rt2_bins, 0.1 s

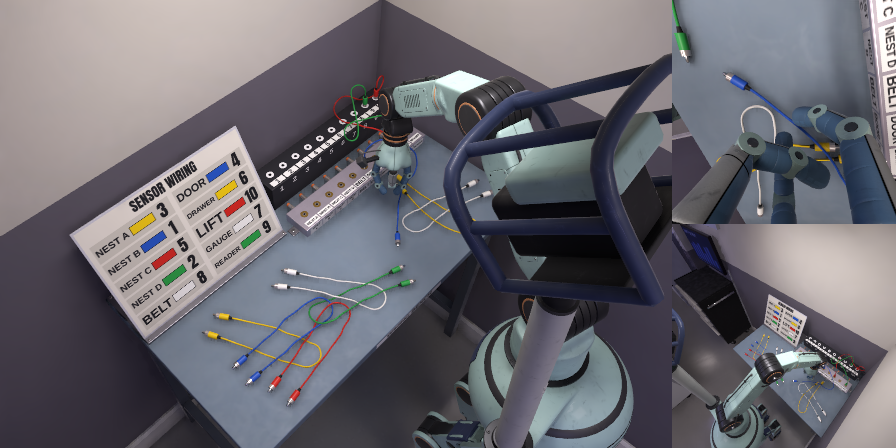R 477 -115 87, -17 18 -97, 64 -73 -25, 26, tips 0 29 103, 15 8 147, -15 9 147. Base. Camera -89 673 1240, 41 -43 -80, -72 -70 0

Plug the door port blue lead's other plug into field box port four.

0 121 130 124 143 142 131 209 128 128 128 128 128 128 128 128 128 128 128 128
